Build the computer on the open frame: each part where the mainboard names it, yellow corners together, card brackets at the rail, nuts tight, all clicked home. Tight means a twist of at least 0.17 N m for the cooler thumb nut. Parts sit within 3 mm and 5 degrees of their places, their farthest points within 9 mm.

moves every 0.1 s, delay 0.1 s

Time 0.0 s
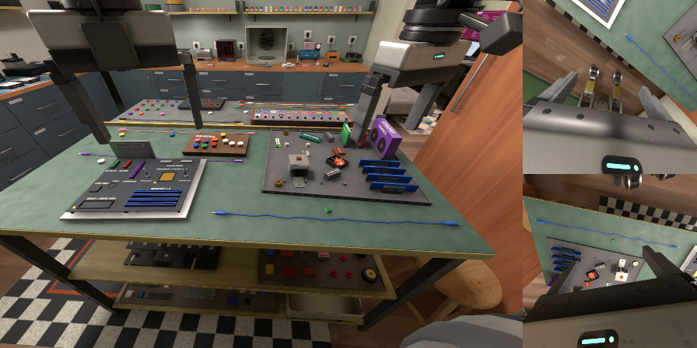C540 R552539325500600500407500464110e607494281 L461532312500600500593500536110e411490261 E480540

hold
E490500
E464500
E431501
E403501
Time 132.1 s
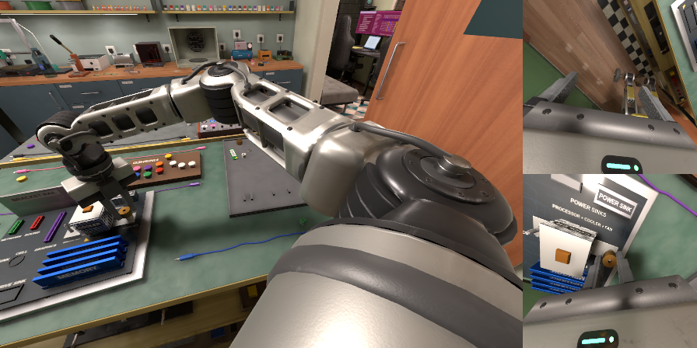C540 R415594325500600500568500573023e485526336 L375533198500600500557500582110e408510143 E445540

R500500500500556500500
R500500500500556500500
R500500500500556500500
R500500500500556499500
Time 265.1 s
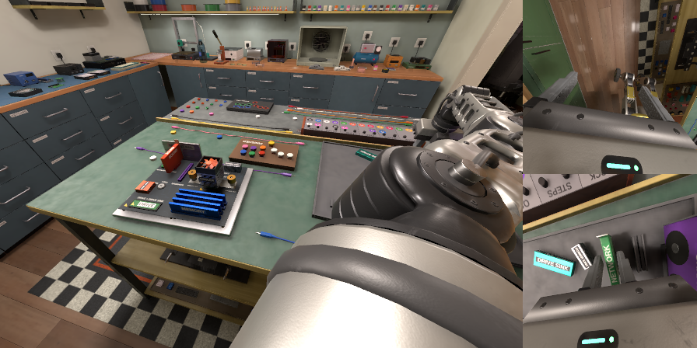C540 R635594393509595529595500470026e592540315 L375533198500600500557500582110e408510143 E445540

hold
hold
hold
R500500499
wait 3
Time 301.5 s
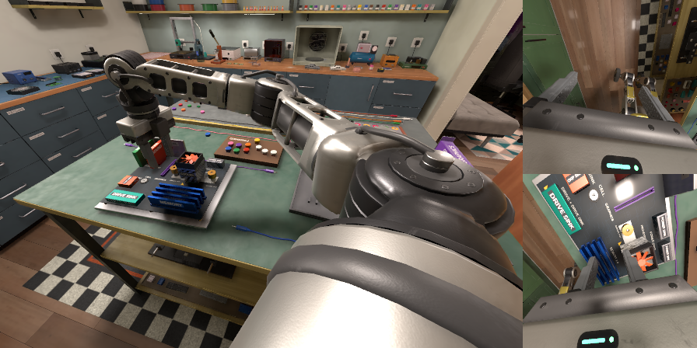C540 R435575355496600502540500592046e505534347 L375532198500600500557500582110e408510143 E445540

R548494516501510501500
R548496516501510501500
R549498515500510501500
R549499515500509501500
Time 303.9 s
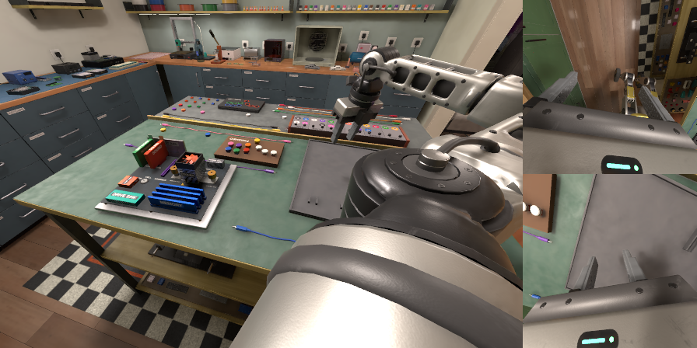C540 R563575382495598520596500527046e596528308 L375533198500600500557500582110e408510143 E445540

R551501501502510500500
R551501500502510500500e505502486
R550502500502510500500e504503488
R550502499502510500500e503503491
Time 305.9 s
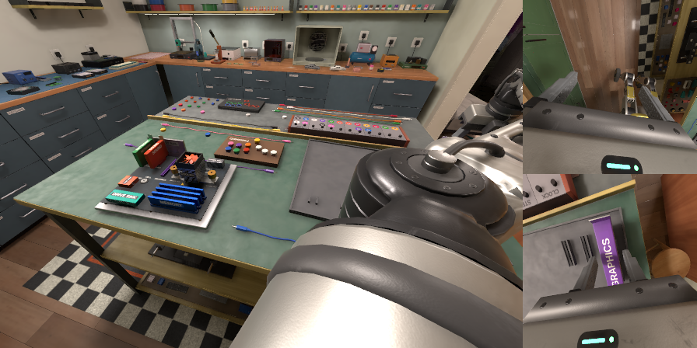C540 R650578377510595530595500469046e597530306 L375533198500600500557500582110e408510143 E445540

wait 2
R499500499
R498501497
R497507496
R497514496500500501500
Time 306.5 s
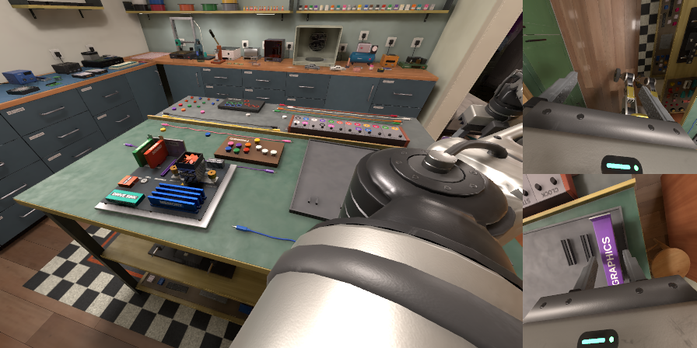C540 R649578376510595530595499469046e598530305 L375533198500600500557500582110e408510143 E445540

R499520498
R500521499
R500516500
R500510500
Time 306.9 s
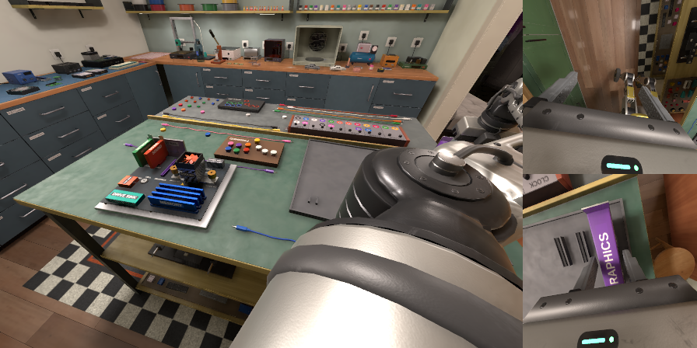C540 R649586376509595530595500469046e599534303 L375532198500600500557500582110e408510143 E445540

hold
R500501500
hold
hold
R500492500
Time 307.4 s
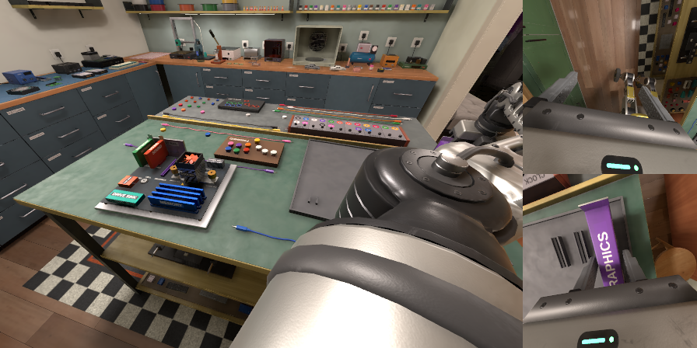C540 R648588376509595530595500469046e599535303 L375533198500600500557500582110e408510143 E445540

R500484500
R500479500
R500480500
R500485500
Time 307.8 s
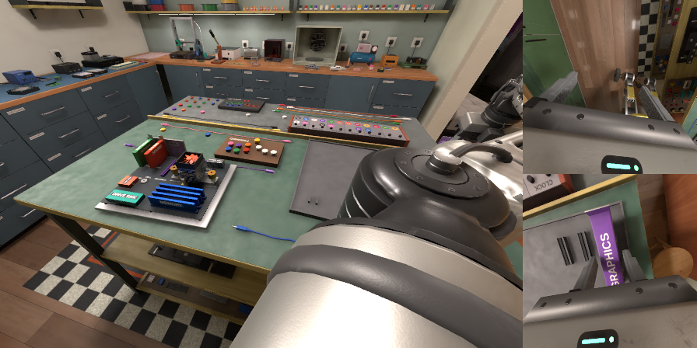C540 R649581376509595530595500469046e599532303 L375533198500600500557500582110e408510143 E445540

R500491500
R500496500
hold
hold
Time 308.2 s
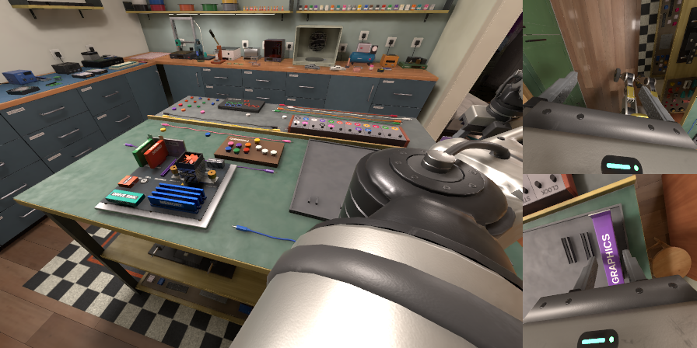C540 R648578376509595530595500469046e599530303 L375533198500600500557500582110e408510143 E445540

R500500500
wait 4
R500507500
R500514500499500499500
R500520501
R500521501500500500500
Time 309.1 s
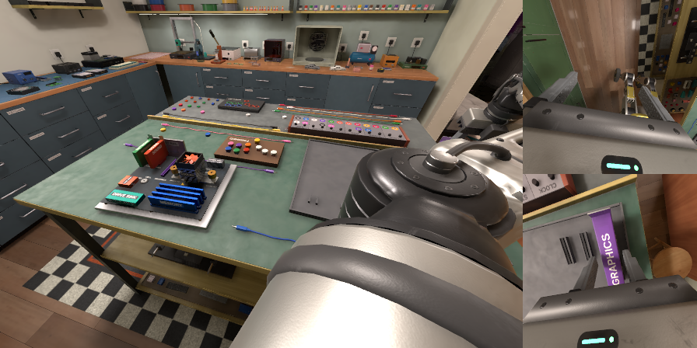C540 R648581376510595529595500469046e599531303 L375533198500600500557500582110e408510143 E445540

R500517500
R500510499
hold
R500501500
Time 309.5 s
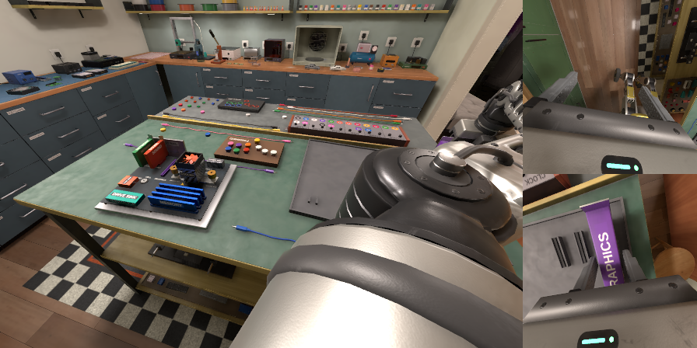C540 R648588376510595529595500469046e599535303 L375533198500600500557500582110e408510143 E445540

hold
hold
R500500500500500500460
R500500500500500500460
R500500500500500500490
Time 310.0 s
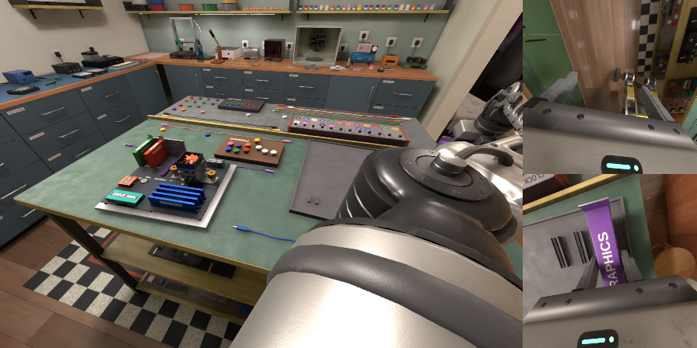C540 R648588376510595529595500469033e599535303 L375533198500600500557500582110e408510143 E445540

R500500500500500500490
R500498500500500500490
R500491500
R500483500
R498480500
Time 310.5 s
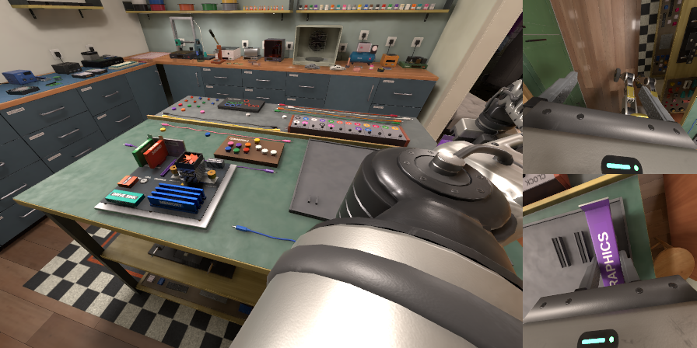C540 R648586376510595529595500469034e598534303 L375532198500600500557500582110e408510143 E445540

R494480501e502494497
R485482503
R475485506
R464488509
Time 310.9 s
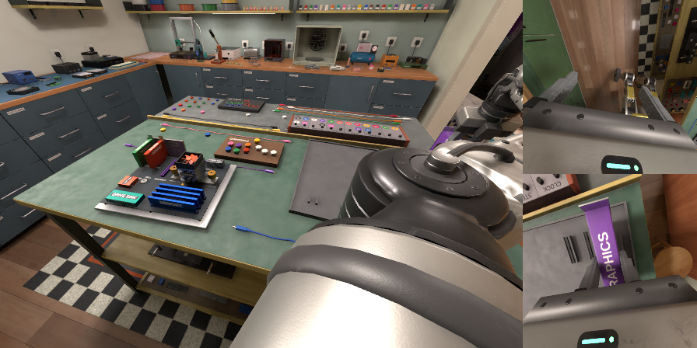C540 R644579377510595529595499469034e599531301 L375532198500600500557500582110e408510143 E445540

R455490511500499500500
R450491511
R449491511e501497497
R449491510500499501500e500498500
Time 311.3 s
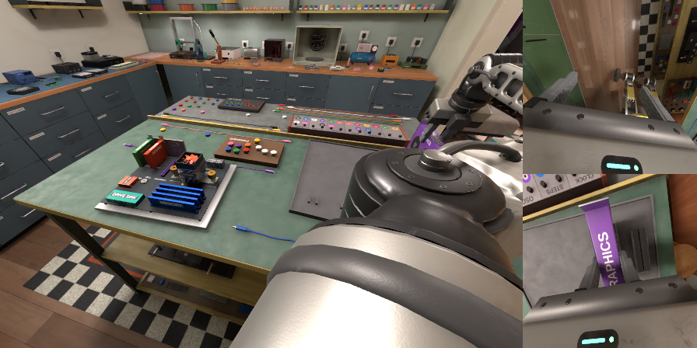C540 R625575381510595529595499470034e601528296 L375533198500600500557500582110e408510143 E445540

R449492510
R449492509500499500500
R449492508
R449493508500499500500
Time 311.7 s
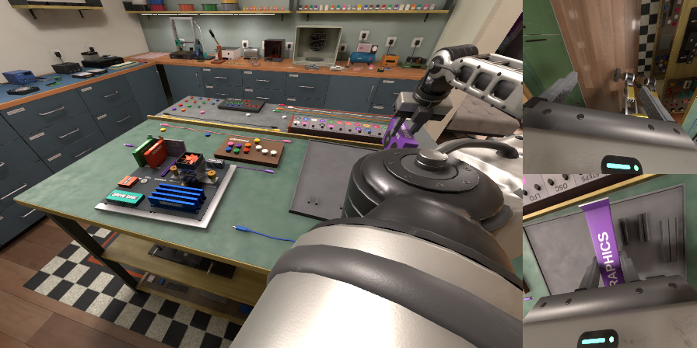C540 R603572385510595529596499471034e600526297 L375533198500600500557500582110e408510143 E445540

R449493507e495499515
R448493506500498500500
R448492506
R449493505
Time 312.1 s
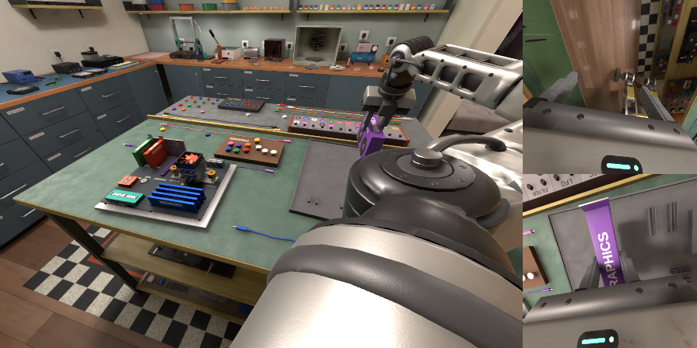C540 R581569388509595529596499473034e598524302 L375532198500600500557500582110e408510143 E445540

R449493505
R448493504500499501500e488501524
R448493503e486504526
R448492503500499500500e484504527
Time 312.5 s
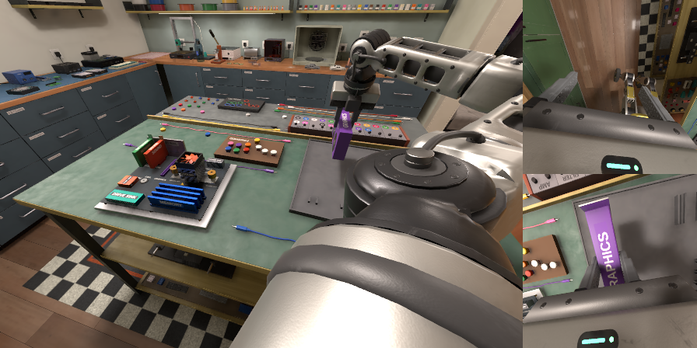C540 R559567390509595529596499473034e594523312 L375532198500600500557500582110e408510143 E445540

R448492502e481505529
R448493501500499500500e478508530
R449493501
R448493500500499500500
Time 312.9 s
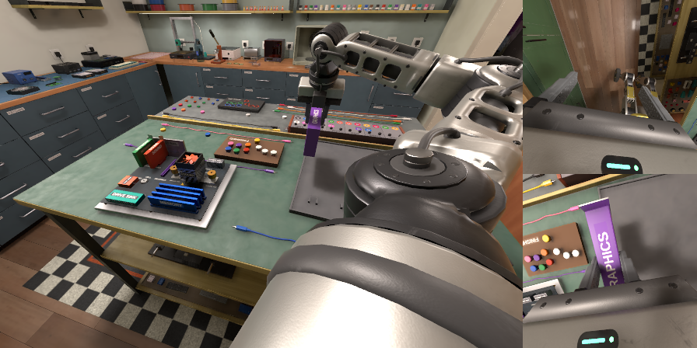C540 R536564390509595529597499474034e585525325 L375532198500600500557500582110e408510143 E445540

R448493499
R448493498501499501500
R449493498501499501500
R449493498500499500500
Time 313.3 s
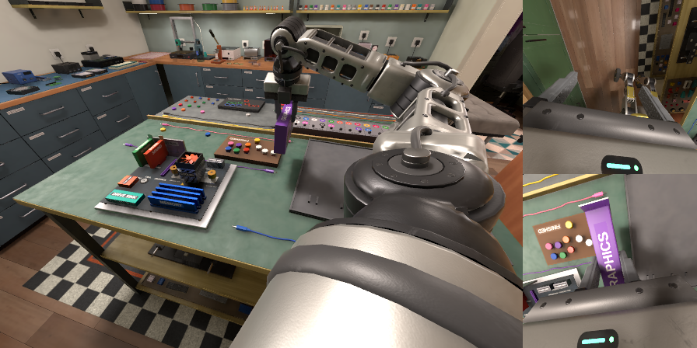C540 R514562390508595530597500475034e572529337 L375532198500600500557500582110e408510143 E445540

R448493497500498500500
R448493496
R449493495
R448493494500499500500
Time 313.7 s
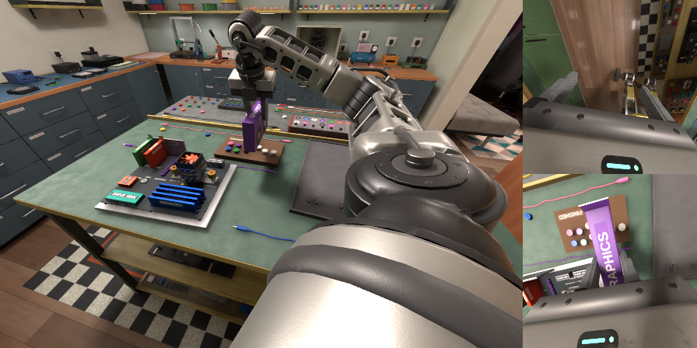C540 R492559389508595530597499477034e553534347 L375532198500600500557500582110e408510143 E445540

R448494493e454495509
R448494493e457487506
R449494493500499501500e459482502 Le501499499
R449495492e457482499
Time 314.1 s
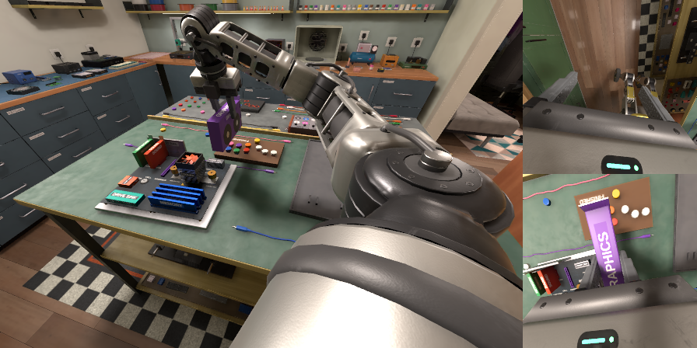C540 R470558386508595530597499478034e532533351 L375533198500600500557500582110e408510143 E445540

R450496492501499500500
R449497490
R449499490500499500500
R449502489
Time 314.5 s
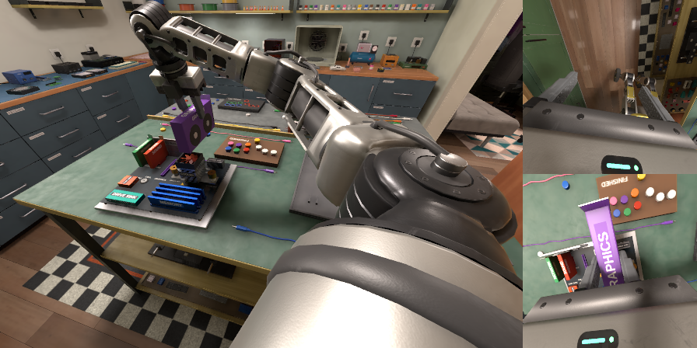C540 R448556382507595530598499479034e513527349 L375532198500600500557500582110e408509143 E445540

R450506489500499501500
R454510489
R459513490501499500500
R469518492
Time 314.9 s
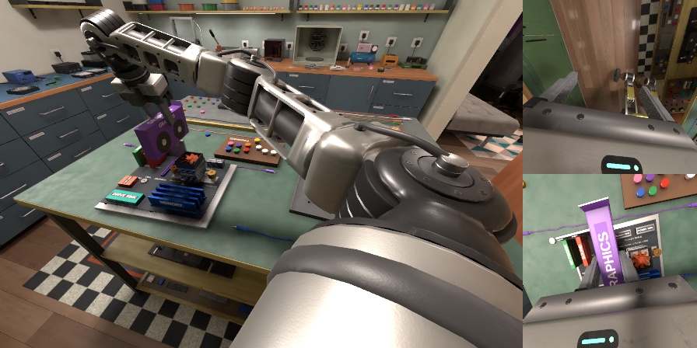C540 R427560377507595530598499480034e493526341 L375532198500600500557500582110e408509143 E445540

R480521495500499500500
R491525498
R498527500
R501525500
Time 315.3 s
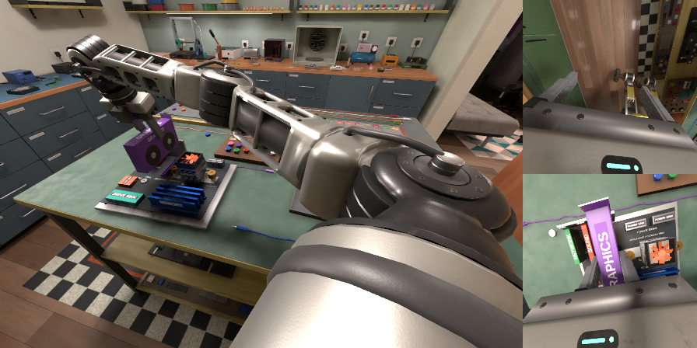C540 R420570375507595530598499481034e483528335 L375532198500600500557500582110e408509143 E445540

R501521500
R500511499
R500503500
hold
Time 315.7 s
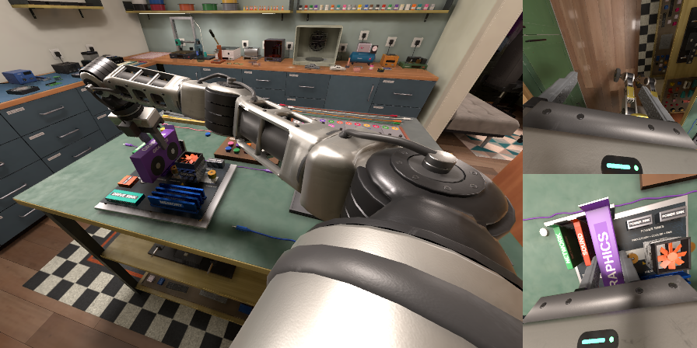C540 R420578375507595530598499481034e484533336 L375532198500600500557500582110e409509143 E445540

hold
R500501499
R499505498501500501500
R499506499
R500505500500500500500
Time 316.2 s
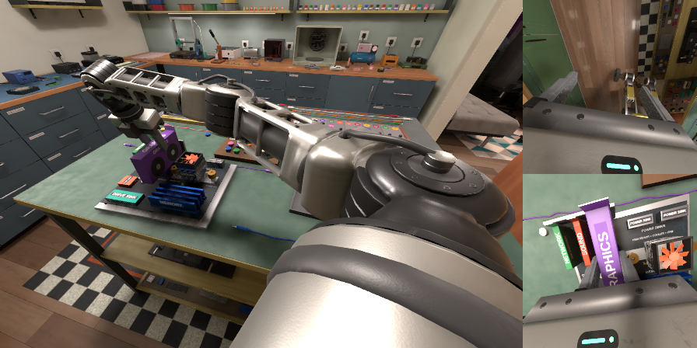C540 R420579375506595530598500481034e485534336 L375533198500600500557500582110e408509143 E445540

R500506500
R500509499
R501515499
R501521500
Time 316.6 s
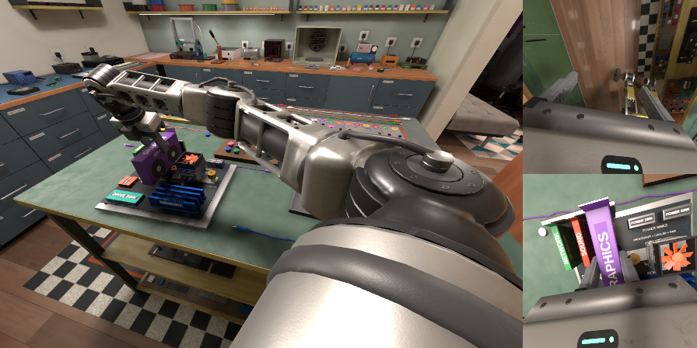C540 R419581376506595531598501481034e484535336 L375532198500600500557500582110e408509143 E445540

R501527500
R501532500
R501533500
hold
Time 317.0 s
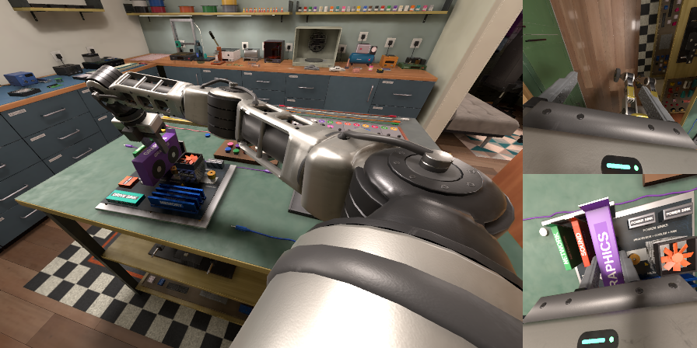C540 R419581377504595531598502481034e484535337 L375533198500600501557500582110e408510144 E445540

hold
R500520500
R500507500
R500500500
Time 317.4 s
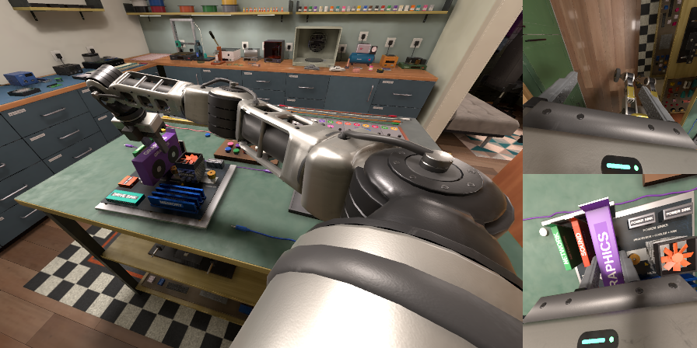C540 R419580376505595530598501481034e485535337 L375533198500600500557500582110e408510143 E445540

R501494499
R501493499
hold
hold
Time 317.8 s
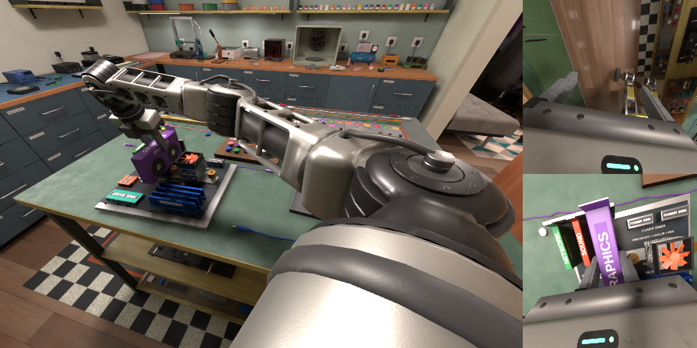C540 R420579375506595530598500481034e485534336 L375532198500600500557500582110e408509143 E445540

hold
R500500499
R500501499
R500503499
R500504500
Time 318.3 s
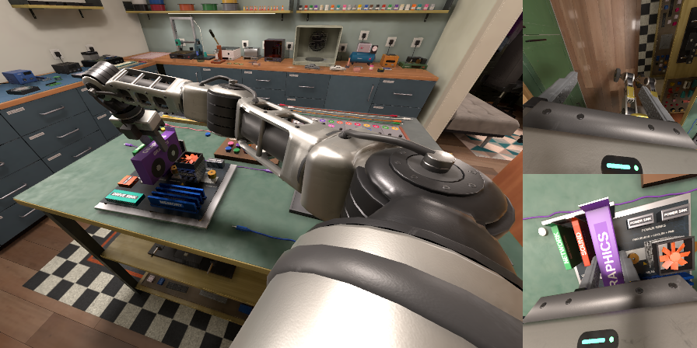C540 R420580375506595530598500481034e485534336 L375532198500600500557500582110e408509143 E445540

R500506500
R500509500
R500515500
R500521500
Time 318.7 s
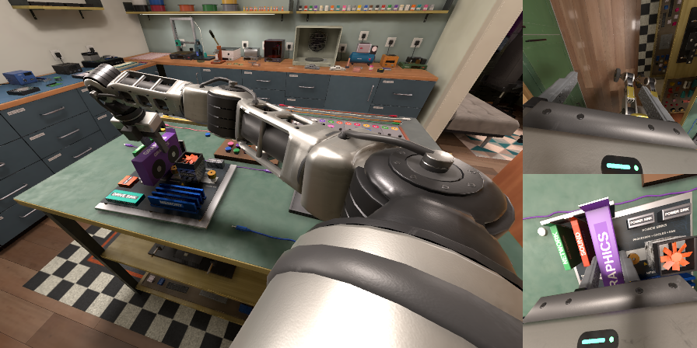C540 R420581376506595530598500481034e485535337 L375532198500600500557500582110e408509143 E445540

R501527501
R501532501
R501533501
hold
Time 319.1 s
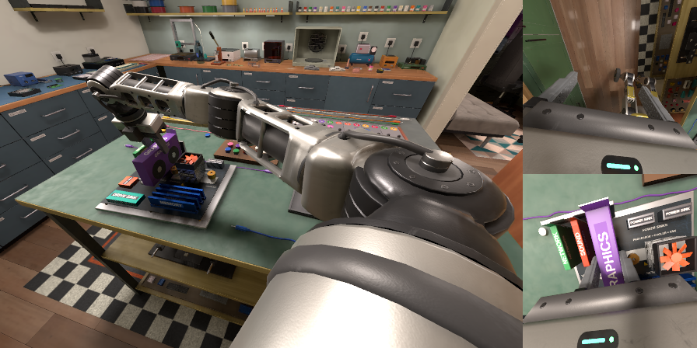C540 R419581376504595530598502481034e484535338 L375533198500600501557500582110e408510144 E445540

R500533501
hold
R500531501
R500520501
R500507500
R500500500
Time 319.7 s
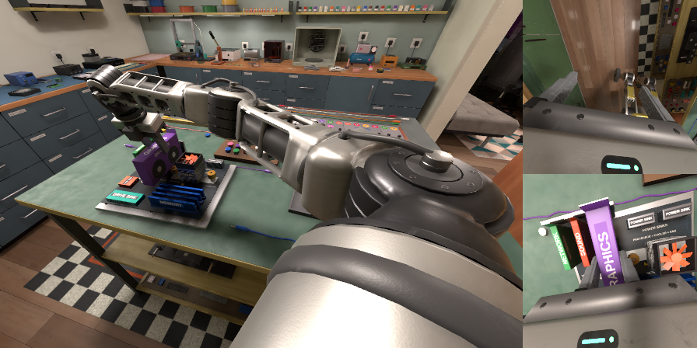C540 R419581376505595530598501481034e484535337 L375533198500600500557500582110e408510144 E445540

R501494500
R501493500
hold
hold
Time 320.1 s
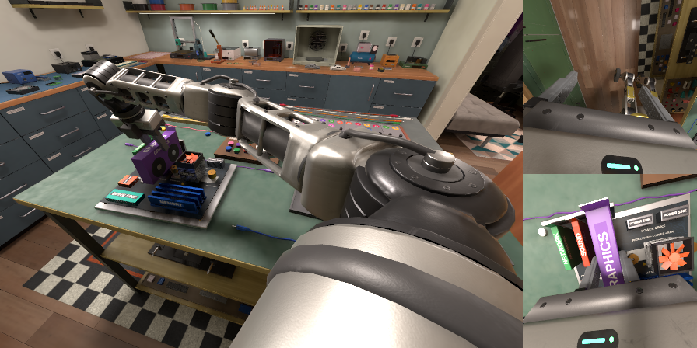C540 R420579376506595530598500481034e485534336 L375532198500600500557500582110e408509143 E445540

hold
R499500498
R498501498
R498503498
R499505499
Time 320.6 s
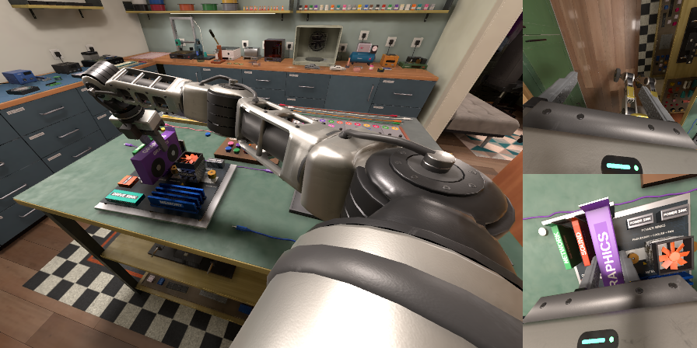C540 R420580375506595530598500481034e485534336 L375532198500600500557500582110e408509143 E445540

R500507500
R500509500
R501515500
R501521500
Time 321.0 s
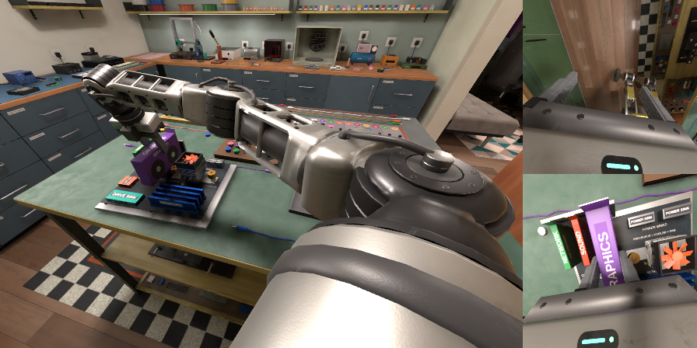C540 R419581375506595530598500481034e484535336 L375532198500600500557500582110e408509143 E445540

R501527501
R501533501
R501534501
hold
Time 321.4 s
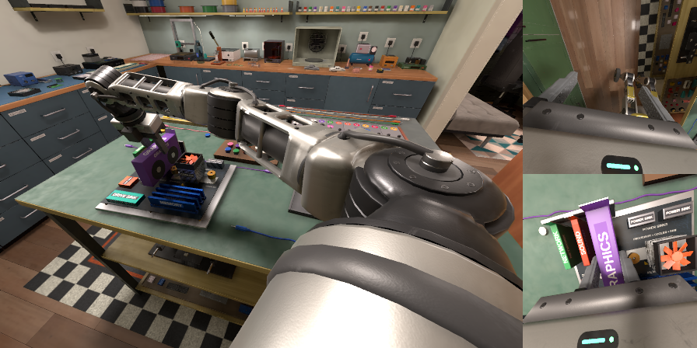C540 R419581376504595531598502481034e484535337 L375533198500600501557500582110e408510144 E445540

hold
R500520501
R500508501
R500500501
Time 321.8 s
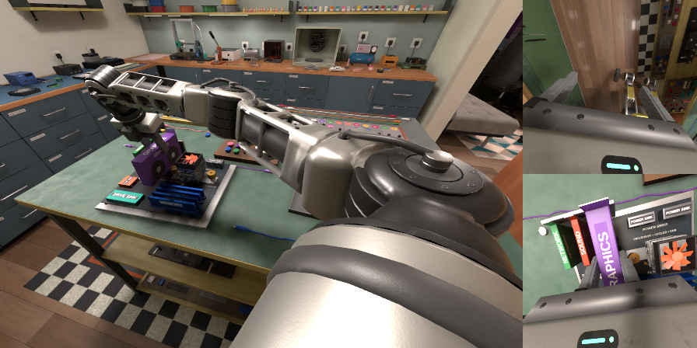C540 R419580376505595530598501481034e485535337 L375533198500600500557500582110e408510143 E445540

R501494500
R501493500
hold
hold
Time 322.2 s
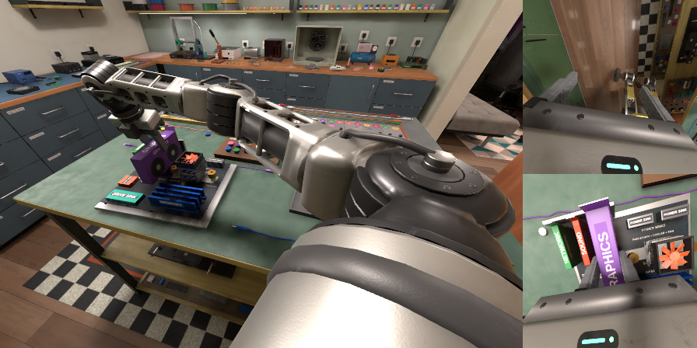C540 R420579375506595530598500481034e485534336 L375532198500600500557500582110e408509143 E445540

hold
R500500501
R500501501
R500503501
R499505500
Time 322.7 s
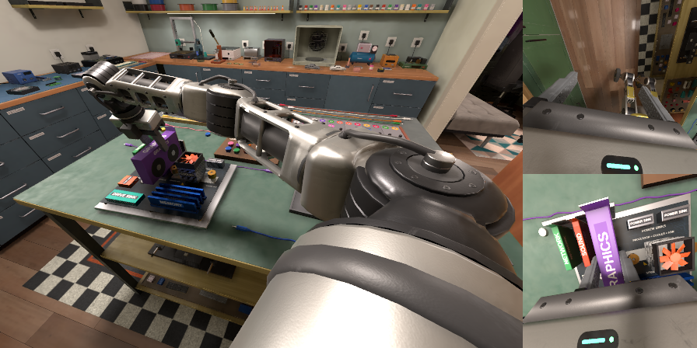C540 R420580376506595530598500481034e485534336 L375532198500600500557500582110e408509143 E445540

R500507500
R500509499
R500515500
R501521500
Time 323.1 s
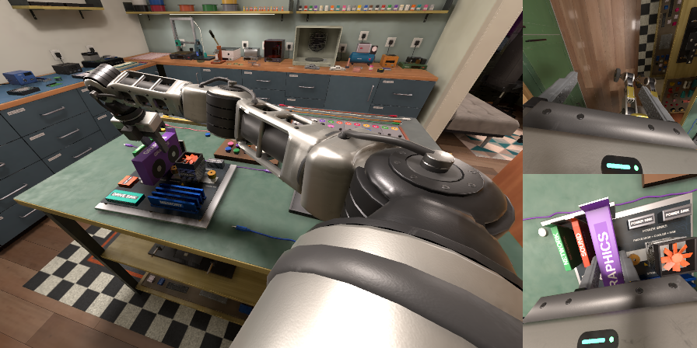C540 R419581376506595531598500481034e484535336 L375532198500600500557500582110e408509143 E445540

R501528500
R501533501
R500534501
hold
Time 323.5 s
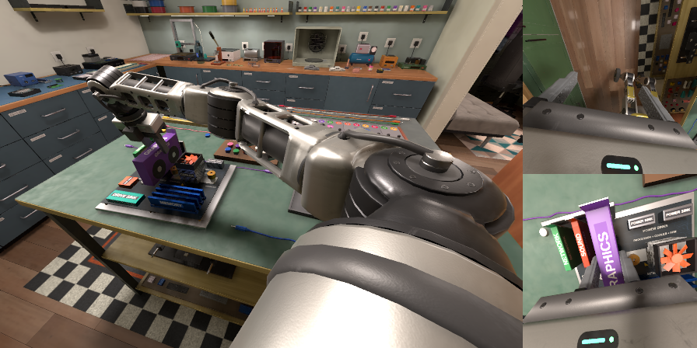C540 R419581377504595530598502481034e484535337 L375533198500600501557500582110e407510144 E445540

R500534500
R500534500500500498500
hold
R500532500
R500520500
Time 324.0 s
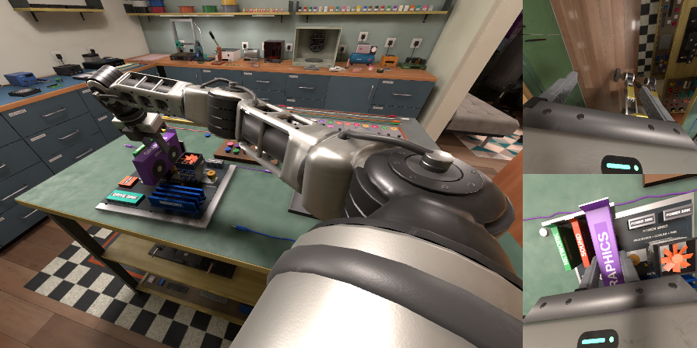C540 R419581377504595531598502481034e484535337 L375533198500600501557500582110e407510144 E445540

R500508500
R500500500
R500494500
R501493500
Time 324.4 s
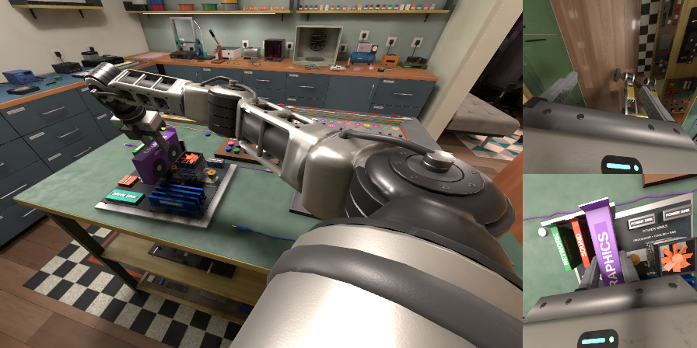C540 R420580376506595530598500481034e485534336 L375532198500600500557500582110e409509143 E445540

hold
hold
hold
R499500498
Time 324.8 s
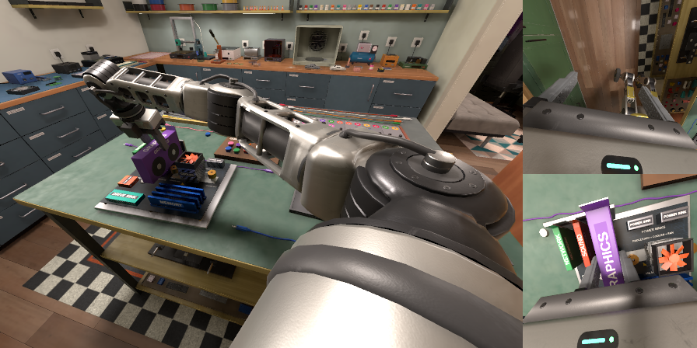C540 R420579376506595530598500481034e485534336 L375532198500600500557500582110e408509143 E445540

R499502497
R499504498
R500505499
R501506500
